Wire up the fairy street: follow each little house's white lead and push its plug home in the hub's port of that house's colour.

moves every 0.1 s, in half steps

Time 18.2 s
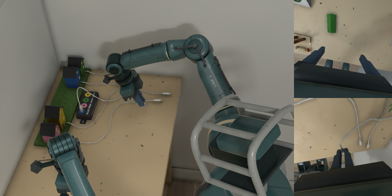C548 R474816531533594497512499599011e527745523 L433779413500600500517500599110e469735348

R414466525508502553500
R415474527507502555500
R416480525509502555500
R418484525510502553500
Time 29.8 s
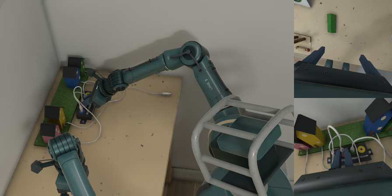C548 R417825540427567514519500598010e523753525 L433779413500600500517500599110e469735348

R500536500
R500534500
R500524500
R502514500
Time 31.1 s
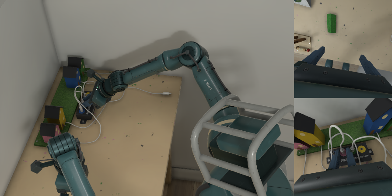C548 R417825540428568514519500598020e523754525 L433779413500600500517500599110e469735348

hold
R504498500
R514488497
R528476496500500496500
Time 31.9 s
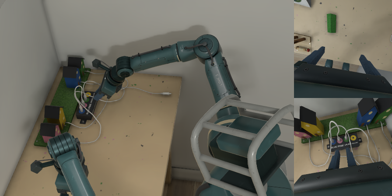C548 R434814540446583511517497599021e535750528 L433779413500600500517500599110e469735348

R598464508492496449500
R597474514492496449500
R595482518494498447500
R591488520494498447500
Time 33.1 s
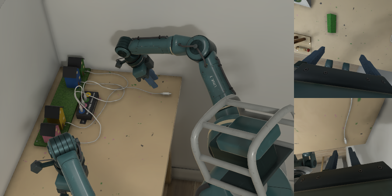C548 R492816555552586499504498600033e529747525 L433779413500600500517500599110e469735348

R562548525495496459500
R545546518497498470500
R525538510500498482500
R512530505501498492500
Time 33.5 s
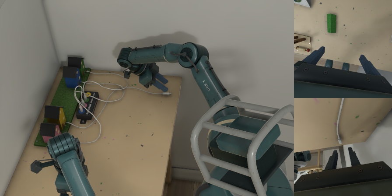C548 R500826559568573499502499600033e523754525 L433779413500600500517500599110e469735348

R504516502500500498500
R502508500
hold
hold
hold
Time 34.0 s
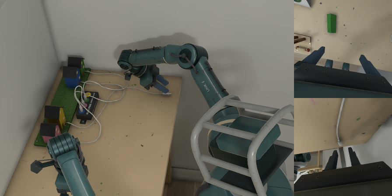C548 R501827559568573499503499600033e522755525 L433779413500600500517500599110e469735348

R496514498500504500492
R493528493498506500500
R495532494498506500500
R496528498500504500500
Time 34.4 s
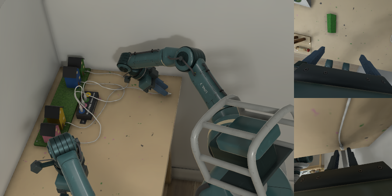C548 R500832558568573496506500600025e520758525 L433779413500600500517500599110e469735348

R498518500
R500510500
hold
hold
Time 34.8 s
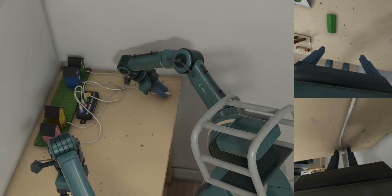C548 R500834558568573495507500600025e519760525 L433779413500600500517500599110e469735348

R500502500500500500475
hold
hold
hold
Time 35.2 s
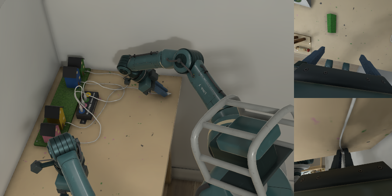C548 R500834558568573495507500600011e519760525 L433779413500600500517500599110e469735348

hold
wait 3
R498486500500500504500
R492470499501500510500e516472501
R476452500502502518500
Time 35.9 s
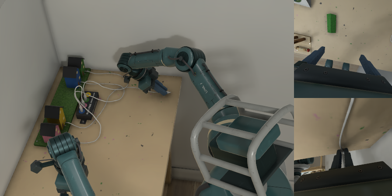C548 R499831558565575495507500600010e521757525 L433779413500600500517500599110e469735348

R456440498504502528500
R434442498505502539500
R418446499506502545500
R412454499506504549500
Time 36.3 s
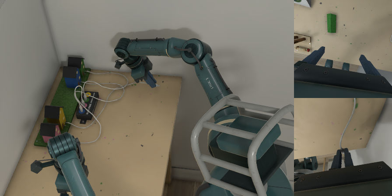C548 R485819557543590497509499600010e526750525 L433779413500600500517500599110e469735348

R410462496508504551500
R414472497508502549500
R416478497506502549500
R418482497506502549500
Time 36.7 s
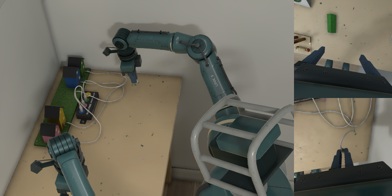C548 R466812557507600502512497599010e530747526 L433779413500600500517500599110e469735348

R416486499508502551500
R416490499508504551500
R416496497506504549500
R414500497506502551500
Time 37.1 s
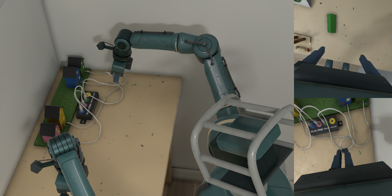C548 R448810556471595507516498599010e534749528 L433779413500600500517500599110e469735348

R412504499508502551500
R410514496508502549500
R410524496508502547500
R424532496507502541500
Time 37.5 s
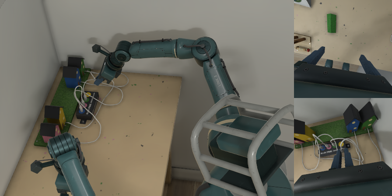C548 R428812555439578512518499598010e533754529 L433779413500600500517500599110e469735348

R446536497503500530500
R468534497503500516500
R484530499501500506500
R494520499
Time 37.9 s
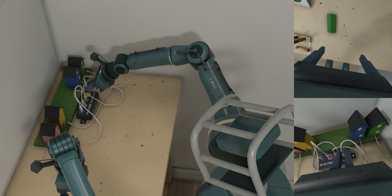C548 R420818554428568514519500598010e529758529 L433779413500600500517500599110e469735348

R500510502
hold
hold
R500502500
hold
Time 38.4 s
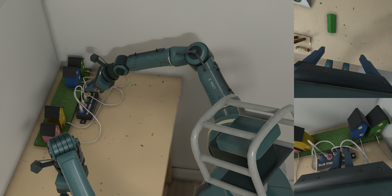C548 R420820554428568514519500598010e528758529 L433779413500600500517500599110e469735348

hold
hold
R500508500
R500516502
R500518502
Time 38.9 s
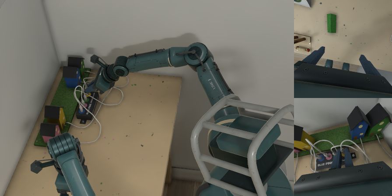C548 R420821555428568514519500598010e528759529 L433779413500600500517500599110e469735348

R500518500
R500520500
R500524500
R500528500
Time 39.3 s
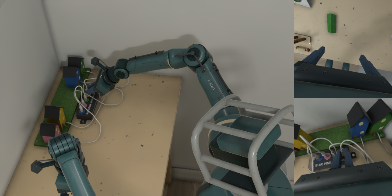C548 R420824555428568514519500598010e527760529 L433779413500600500517500599110e469735348

R500534500
R500534500
R500526500
R502512500
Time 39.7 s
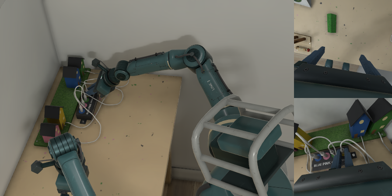C548 R420825555427567514519500598010e527761529 L433779413500600500517500599110e469735348

R502502500
R502498498
hold
R502496498
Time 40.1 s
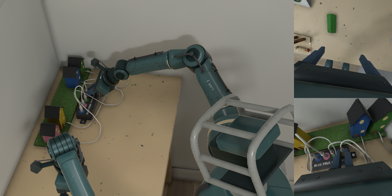C548 R420825555428568514519500598010e527761529 L433779413500600500517500599110e469735348

hold
hold
R500498500500500500500
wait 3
R502498500500500500510
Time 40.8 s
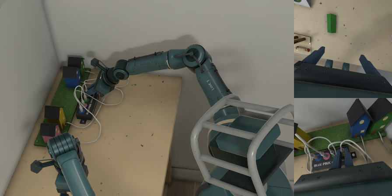C548 R420825555428568514519500598010e526761529 L433779413500600500517500599110e469735348

hold
hold
R500502500
R504498498
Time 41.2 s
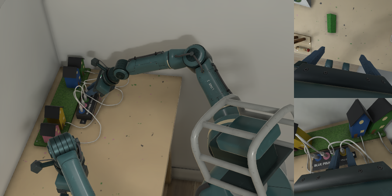C548 R420825555428568514519500598020e527761529 L433779413500600500517500599110e469735348

R518484496
R535464493500500498500
R553444492499500494500
R565428489497500488500
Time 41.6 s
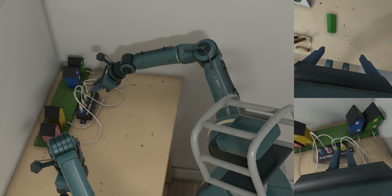C548 R429816553430570513519500598020e535757530 L433779413500600500517500599110e469735348

R575414486496502482500
R575408486496502478529
R567412486496500480500
R553430488495500484500
